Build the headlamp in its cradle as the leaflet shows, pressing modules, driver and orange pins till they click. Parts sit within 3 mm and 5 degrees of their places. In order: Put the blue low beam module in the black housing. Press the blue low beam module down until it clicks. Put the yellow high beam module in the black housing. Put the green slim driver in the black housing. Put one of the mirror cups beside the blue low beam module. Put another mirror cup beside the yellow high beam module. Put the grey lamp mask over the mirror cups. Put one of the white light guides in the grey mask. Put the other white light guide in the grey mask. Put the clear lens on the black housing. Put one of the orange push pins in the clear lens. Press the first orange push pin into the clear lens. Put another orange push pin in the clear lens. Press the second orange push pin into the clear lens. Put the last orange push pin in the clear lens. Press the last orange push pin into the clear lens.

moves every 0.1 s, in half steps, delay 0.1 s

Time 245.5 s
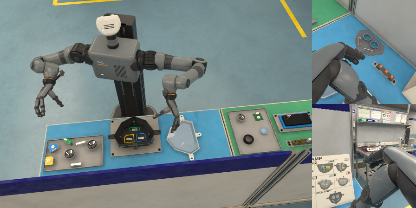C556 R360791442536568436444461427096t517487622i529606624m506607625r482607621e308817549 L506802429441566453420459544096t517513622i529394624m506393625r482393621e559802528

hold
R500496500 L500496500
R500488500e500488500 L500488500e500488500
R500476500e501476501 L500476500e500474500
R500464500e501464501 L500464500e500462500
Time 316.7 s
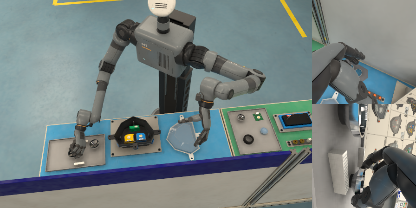C556 R375859413436558450555489417034t516511624i526578625m506544573r487541565e417812538 L533760393428566477441459570096t517513622i529394623m506393625r482393621e618760467

Rt503522497i499480496m500500497r500500497
Rm500500497
Rm500500497r500500497
Rm500500497r500500497
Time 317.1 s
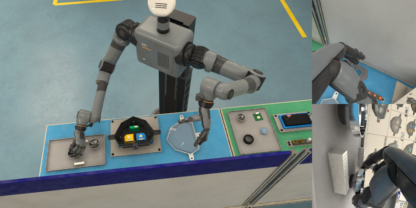C556 R375859413436558450555489417033t515511623i526578625m506544569r487541561e417812538 L533760393428566477441459570096t517513622i529394623m506393625r482393621e618760467

R500496500
R500478500m500500497r500501497
R501456501
R510430505500496500500
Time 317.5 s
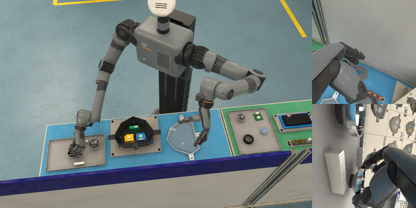C556 R375856413436558449555489417033t515512623i526578625m506544566r487541558e416811539 L533760393428566477441459570096t517513622i529394623m506393625r482393621e618760467

R525416510500488500500t504521497m500501498r500501499
R550422516500478500500e450466543
R575442523500470500500e451460547
R591468528500464500500
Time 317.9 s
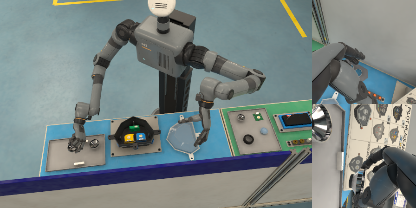C556 R383840415442558442564489424033t515512623i526578625m506545563r486542556e406805549 L533760393428566477441459570096t517513622i529394623m506393625r482393621e618760467

R596488528500462500500
R599496528501460499500
R599496528501460499500
R598496530500460500500
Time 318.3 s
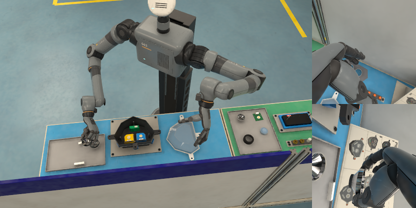C556 R405837421460558429583489445033t516512623i526578625m506545563r486542556e396793555 L533760393428566477441459570096t517513622i529394623m506393625r482393621e618760467

R598496530499458499500
R598496530500458497500
R598496530501460499500
R598498527501460499500t505521497
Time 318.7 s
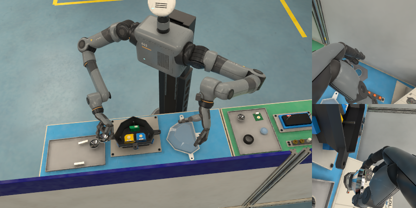C556 R427836428483558420595489472033t516512623i526578625m506545563r486542556e387779551 L533760393428566477441459570096t517513622i529394623m506393625r482393621e618760467

R598496527501460499500
R598496527500460500500
R599496528500460500500
R599496528501458499500
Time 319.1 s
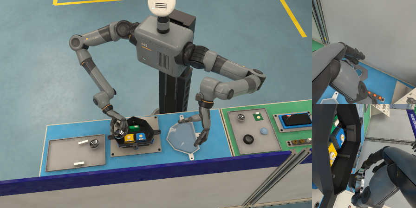C556 R449835434506558419599489500033t517511624i526578625m506545563r486542556e383765537 L533760393428566477441459570096t517513622i529394623m506393625r482393621e618760467

R597500526501460499500
R581522521500466500500
R564544517500472500500
R539550510500482500500
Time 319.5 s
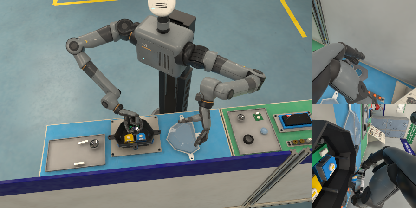C556 R469838439528558423596489526033t517511624i526578625m506545563r486542556e386760521 L534760393428566477441459570096t517513622i529394623m506393625r482393621e618760467

R514542503
R501524501
hold
hold
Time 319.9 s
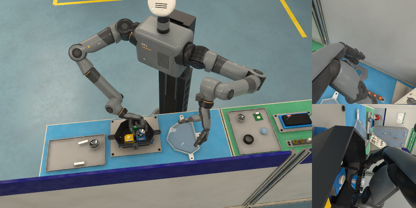C556 R472846440532558425594489531033t517511624i526578625m506545563r486542556e388763518 L533760393428566477441459570096t517513622i529394623m506393625r482393621e618760467

R500500500
R500502500
R499512499
R499522499
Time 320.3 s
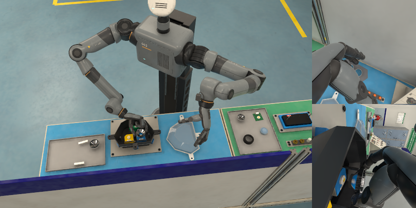C556 R472847440532558425594489531033t517511624i526578625m506545563r486542556e389764518 L533760393428566477441459570096t517513622i529394623m506393625r482393621e618760467

R500526500500502500500
R500522500t502516498i499485497
R500512500t501505500i500495500
R500504500t500499500i500501500
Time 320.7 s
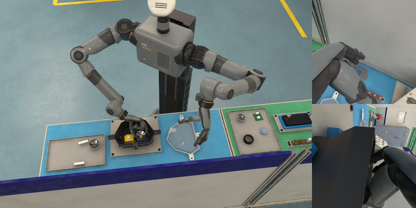C556 R472851440531558425595489530034t517511623i526578625m506545563r486542556e389767518 L533760393428566477441459570096t517513622i529394623m506393625r482393621e618760467

hold
Rt500499500i500502500
Rt501498500i500502500
Rt501495500i501507500m500500502r500499502
Rt501495500m500499506r500499505
Rt500498500m500498507r500499505
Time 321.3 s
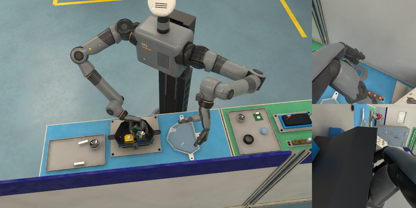C556 R472851440531558425595489530041t517506624i527584625m506545564r487542557e390767518 L533760393428566477441459570096t517513622i529394623m506393625r482393621e618760467

Rm500499507r500499506
Rm500500506r500499505
Rr500499504
Rr500500503
